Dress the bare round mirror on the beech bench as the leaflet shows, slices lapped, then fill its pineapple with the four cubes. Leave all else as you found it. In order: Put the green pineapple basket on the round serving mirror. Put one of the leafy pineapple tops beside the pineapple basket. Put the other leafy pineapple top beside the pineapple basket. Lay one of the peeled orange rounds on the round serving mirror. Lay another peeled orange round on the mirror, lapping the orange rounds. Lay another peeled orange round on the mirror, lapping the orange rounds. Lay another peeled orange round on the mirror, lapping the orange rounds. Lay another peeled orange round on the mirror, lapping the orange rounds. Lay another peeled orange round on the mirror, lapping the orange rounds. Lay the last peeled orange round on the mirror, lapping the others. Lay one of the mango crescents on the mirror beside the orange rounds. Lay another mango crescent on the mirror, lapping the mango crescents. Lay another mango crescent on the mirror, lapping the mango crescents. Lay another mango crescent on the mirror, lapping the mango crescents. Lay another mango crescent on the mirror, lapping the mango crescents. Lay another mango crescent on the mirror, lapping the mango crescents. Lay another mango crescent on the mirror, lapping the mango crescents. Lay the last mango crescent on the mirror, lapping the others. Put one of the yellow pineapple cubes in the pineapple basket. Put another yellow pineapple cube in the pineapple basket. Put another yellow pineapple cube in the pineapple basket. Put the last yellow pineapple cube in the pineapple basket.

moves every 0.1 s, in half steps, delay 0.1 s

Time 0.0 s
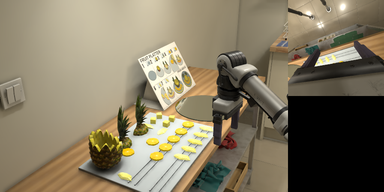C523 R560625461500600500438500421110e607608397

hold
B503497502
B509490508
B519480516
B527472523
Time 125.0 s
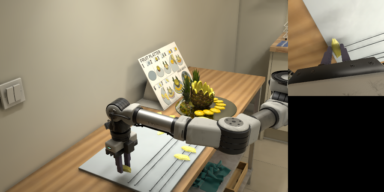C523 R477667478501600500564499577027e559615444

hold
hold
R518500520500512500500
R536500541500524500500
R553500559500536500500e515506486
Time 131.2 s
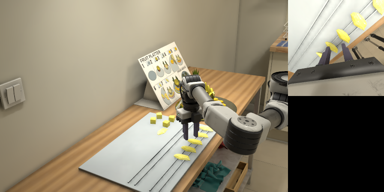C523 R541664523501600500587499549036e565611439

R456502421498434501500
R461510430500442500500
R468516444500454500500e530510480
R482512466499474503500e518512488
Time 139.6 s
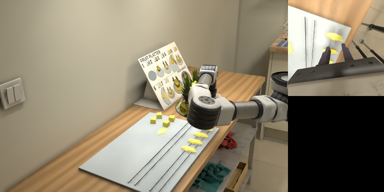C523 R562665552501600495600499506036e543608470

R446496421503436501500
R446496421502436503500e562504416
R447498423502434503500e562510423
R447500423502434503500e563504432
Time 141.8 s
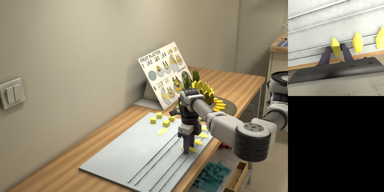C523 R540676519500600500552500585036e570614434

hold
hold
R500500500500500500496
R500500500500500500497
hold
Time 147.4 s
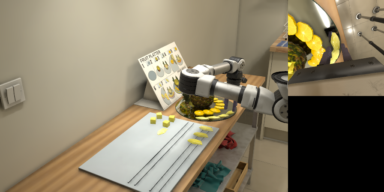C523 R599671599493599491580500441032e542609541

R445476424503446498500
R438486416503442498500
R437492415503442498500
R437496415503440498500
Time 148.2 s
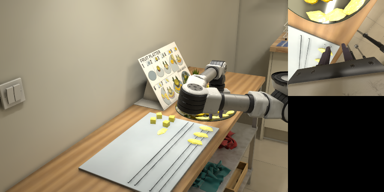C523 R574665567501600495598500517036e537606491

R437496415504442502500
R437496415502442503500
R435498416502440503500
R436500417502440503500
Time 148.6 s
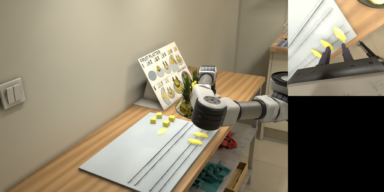C523 R561665549502600498582500557036e546606464

R440504420502444503500e563508413
R449508430501454502500e553514434
R462514449501466502500
R479510471501480502500
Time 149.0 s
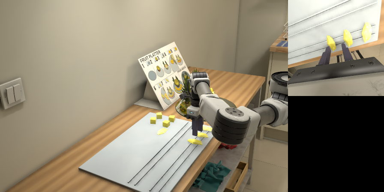C523 R550666534501600500556499583036e558608446

hold
hold
hold
hold
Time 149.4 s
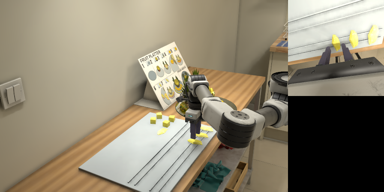C523 R548667532500600501551499586036e561609443

hold
hold
R500520500
R498540501
R499548503
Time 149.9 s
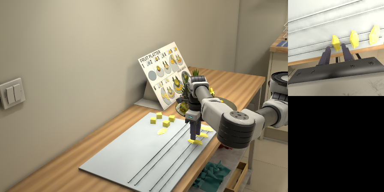C523 R548669532500600501552499586036e561609443

R501538502498500501500
R502522499
R500508500500500500500
hold
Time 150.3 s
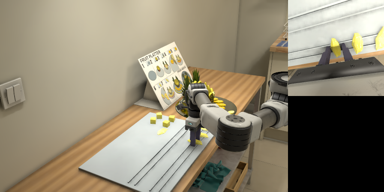C523 R548676532500600500552500586036e560612443

R500500500500500500497
hold
hold
hold
R500500500500500500497
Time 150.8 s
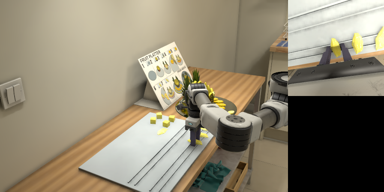C523 R548676532500600500552500586033e560612443

hold
R500500500500500500497
hold
R500498500
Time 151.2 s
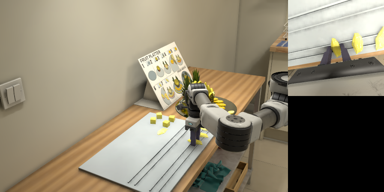C523 R548676532500600500552500586028e560612443

R500486500
R500470500500500500497
R499458498500500500496
R499458498500500500508
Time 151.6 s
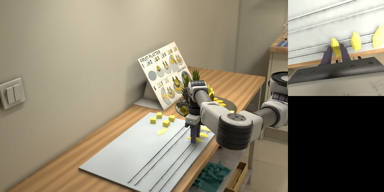C523 R548672532500600500552500586027e560611443

R500472500
hold
hold
hold
hold
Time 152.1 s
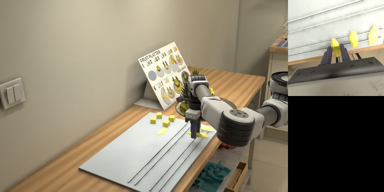C523 R548667532500600500552500586027e561608443

hold
R514500522499510498500
R531500544499520498500
R546502563499530498500
R553502573498536497500
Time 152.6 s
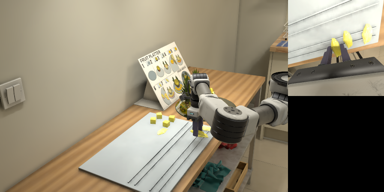C523 R552667538500600499559500581027e557607447

R559502583498540497500e434502593
R565502591498544497500
R569504594498546497500
R569502594498546497500
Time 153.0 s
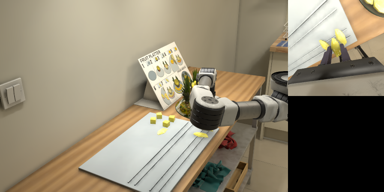C523 R564667555502600497580500560027e545607466

R569502594498546497500
R570502595496546498500
R570502595497546499500
R569502594497544499500
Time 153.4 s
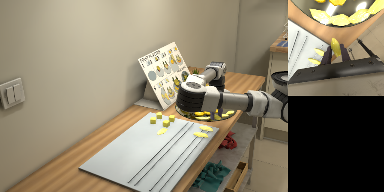C523 R579668574502600493595500530027e536605495

R566502593497544499500e506508640
R567502595497546499500
R569504594497546499500
R567508590497544499500
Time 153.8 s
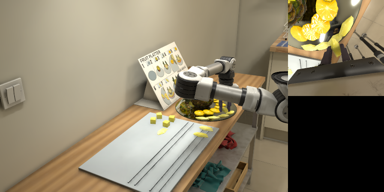C523 R593668593500600490600500498027e537606524

R558512581497540499500
R549518571497534499500
R538526554500526500500
R528530539500520500500
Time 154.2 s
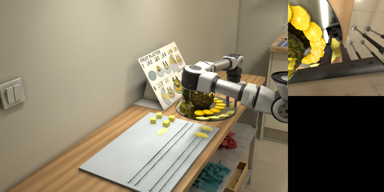C523 R604671609497599488596500471027e546608548

R514530522
R507526510500504500500
R501516502
R500506500500500500510
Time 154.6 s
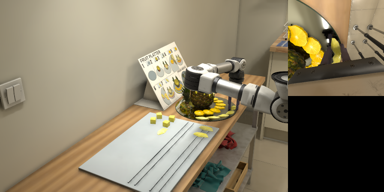C523 R607677613496599488593500464027e549611554

R499500498500500500505
hold
hold
hold
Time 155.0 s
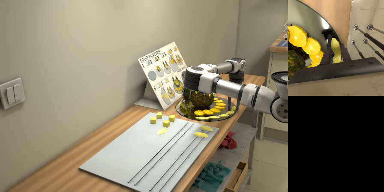C523 R607677613496599488593500464036e549611554

hold
hold
hold
R500482500
R496466498
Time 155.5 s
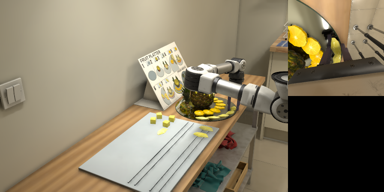C523 R607677613496599488593500464032e549611554

R477456487502502499500
R450458471502504499504
R424466457503508501500e462488420
R410478447503510501500e458498403
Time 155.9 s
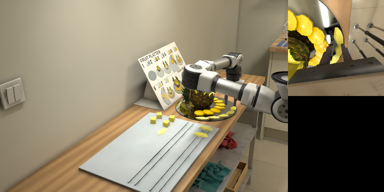C523 R600669609496599489593500463032e546607549

R401488441502510499500e460506395
R400492439503510498500
R401496441503510498500
R401496441502510499500
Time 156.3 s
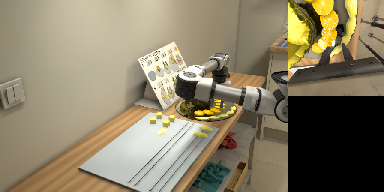C523 R580666597496600493590500456036e538608527

R401496441502510499500
R401496441502510499500
R401498441502510499500
R401498441502510499500
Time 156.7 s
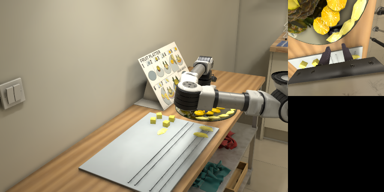C523 R560665585497600495586500449036e535609505

R400496439504510499500
R400496439504510499500e514514419
R401496441502510499500e514514431
R404498441502510499500e515514442
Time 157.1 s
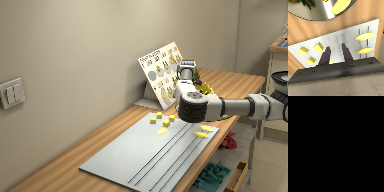C523 R539665573498600498582501443036e537611487

R404500441502510499500
R407504442502510499500
R419510450502508499500
R439516461502506499500
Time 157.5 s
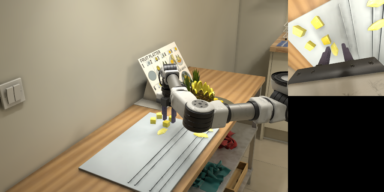C523 R520665562499600500578501437036e540614476

R467512479
R488504493
hold
hold
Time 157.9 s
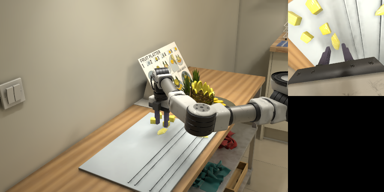C523 R514667558500600501577501436036e541616472

hold
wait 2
R500516500
R500532500
R500540500
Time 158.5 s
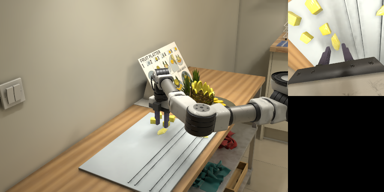C523 R514669558499600500577501436036e541616472

R502536499
R502528499
R500520500
R500510500
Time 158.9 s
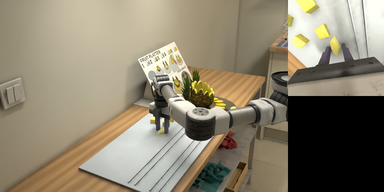C523 R514675558499600500577501436036e541620472

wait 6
R500504500500500500497
hold
hold
hold
hold
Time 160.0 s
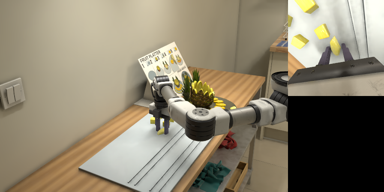C523 R514676558500600500577500436035e541620472

R498504501501500502497
hold
R498504501501500502497
hold
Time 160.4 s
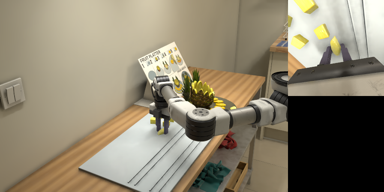C523 R514676558499600501577501436029e541620472

hold
R497496502500500500497
R497480502
R498462501
R500452500
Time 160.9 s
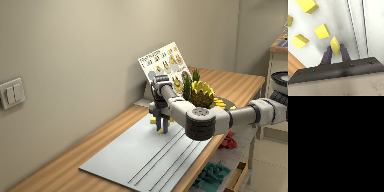C523 R514674558500600500576500436028e541619472

R500462500
R500480500
hold
hold
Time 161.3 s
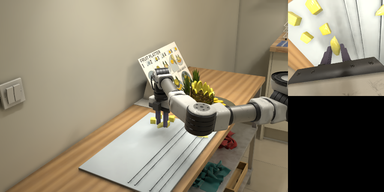C523 R514667558499600501576501436027e541615472

hold
R522500512500514500500
R544502524502528499500
R564502535502542499500e494510513
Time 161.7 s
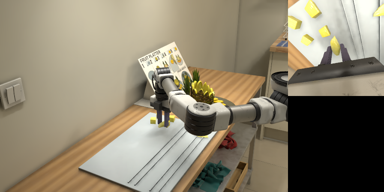C523 R517667559499600501572501431027e541615472

R574500540502548499500e491512523
R586500547501556497500
R593500551501562497500
R598504555501564494500
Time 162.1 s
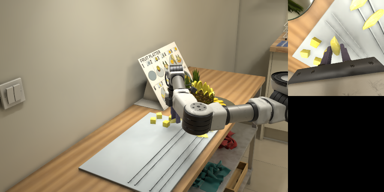C523 R532667568501600502543501410027e539617477

R598502555501564494500
R597502556499566496500
R598500558499566496500
R597500561499566496500
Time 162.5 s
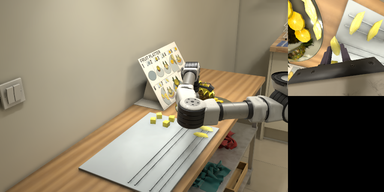C523 R553667579504600500497501400027e536618489

R594500563499564496500
R592502564499564496500
R591502565499566496500
R589502566498566497500
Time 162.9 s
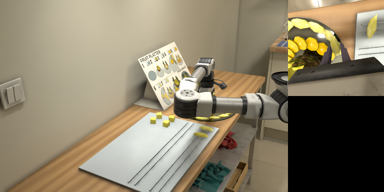C523 R572667592507600497453501412027e534618508

R587500570499566498500e517504613
R583500575499564498500e525504615
R579500577498564497500e534506617
R575504578496562498500
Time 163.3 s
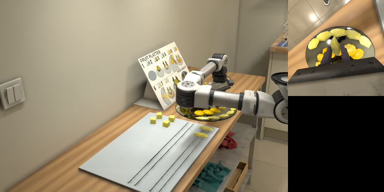C523 R590667606506600493418501443027e538618532

R573510574497560499500
R564516568499556498500
R554516560499548498500
R541524545500536500500
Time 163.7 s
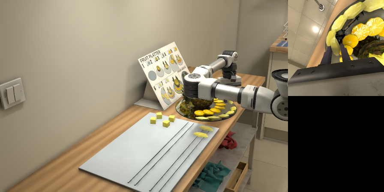C523 R604670621503599489402501482027e548619554

R530530531500524500500
R514530517500512500500
R504524507
R500514500
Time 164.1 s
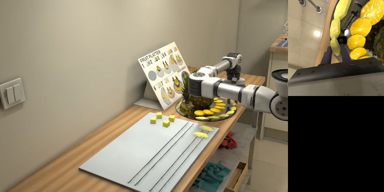C523 R609675626501599487400501497027e554621562

R500506500502500499505
hold
hold
hold
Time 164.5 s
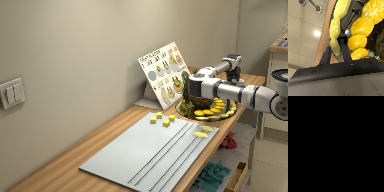C523 R609677626502599488400501497032e554622562

hold
hold
R500482500
R498464497
R486454478501492502500
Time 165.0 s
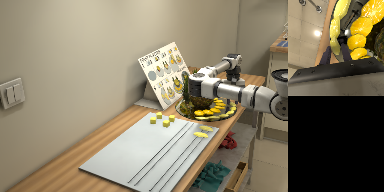C523 R609674627502599488400501497032e554621562

R470458455501482502504
R455466431503470501500e453472425
R446478418504464499500e446478404
R439488411506462501500e446490389
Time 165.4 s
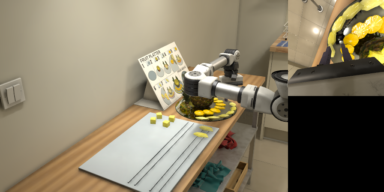C523 R602667616502599490402501482032e548616554

R438490409504462502500e454500389
R438496406503460501500e462500384
R440496408503460501500e470502381
R437498408502460503500e477498374
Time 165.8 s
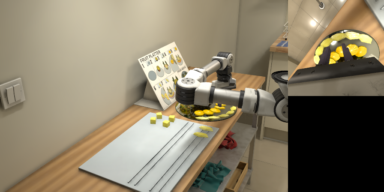C523 R590665598504600495411501455036e538615530

R438496409502462503500e487498375
R437498408502462503500e496500371
R438498409502462503500e504506368
R438500409502460503500
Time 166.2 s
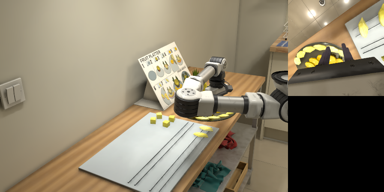C523 R577664579502600498426500433036e534615504

R442504411502462503500
R451510425501468504500
R461514444499478503500
R479512471498488501500
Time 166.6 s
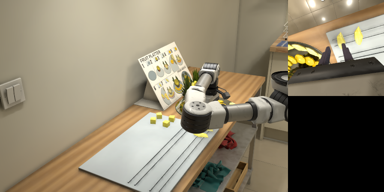C523 R566666562500600500445500416036e538617479

R492506488
hold
R500498500500500500500
hold
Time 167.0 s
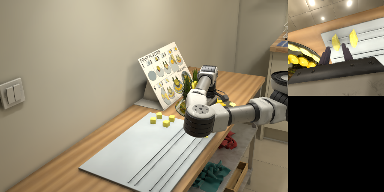C523 R564667560500600500448500415036e540617474

hold
hold
R500520500500498500500
R499540498
R499548498500498500500
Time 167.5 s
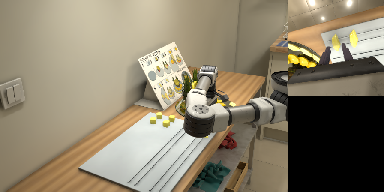C523 R564668560500600500448500414036e540618474

R499538498
R500522500
R500508500
hold
